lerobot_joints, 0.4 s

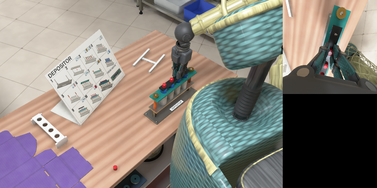R joints 132 42 43 129 -74 -60 -39, 568 -171 198, 1 0 -100, -95 -32 0, 13. Torso joints 660. Base. Camera -257 457 1106, 62 -32 -72, -45 -90 2
{"j1.pos": 132.4, "j2.pos": 42.1, "j3.pos": 42.7, "j4.pos": 128.8, "j5.pos": -74.2, "j6.pos": -60.3, "j7.pos": -39.1, "grip.pos": 11, "t1.pos": 660.1, "forward.pos": 0.0, "left.pos": 0.0, "turn_left.pos": 0.0}

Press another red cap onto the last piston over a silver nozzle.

{"j1.pos": 132.4, "j2.pos": 42.1, "j3.pos": 42.7, "j4.pos": 128.7, "j5.pos": -74.2, "j6.pos": -60.3, "j7.pos": -39.2, "grip.pos": 28, "t1.pos": 660.5, "forward.pos": 0.0, "left.pos": 0.0, "turn_left.pos": 0.0}
